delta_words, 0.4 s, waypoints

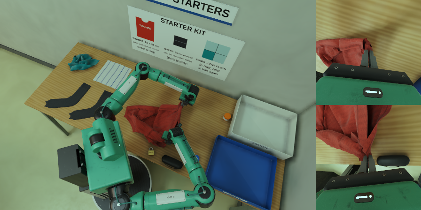R 97 1335 447, -20 98 10, 91 22 -36, 4. L 228 1338 741, -19 98 7, 90 21 -37, 4. Base. Camera 2303, 2 88 48, 100 -3 0

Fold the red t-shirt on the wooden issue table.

R left 1 up 1 near 1 close 2 L left 1 up 1 near 1 close 1 B547467500
